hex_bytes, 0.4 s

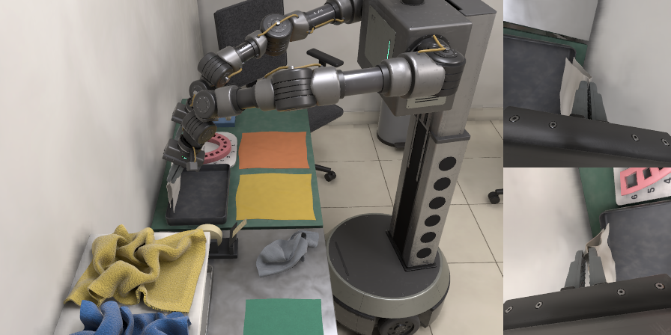R -280 924 1305, -49 87 0, 87 49 0, 8. L -280 925 1111, -49 87 0, -87 -49 0, 2. Base. Camera 1096, -3 63 78, 100 5 0

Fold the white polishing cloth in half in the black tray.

7F084B8B9800800800FF48027B78C27E17EB810FFF800800800
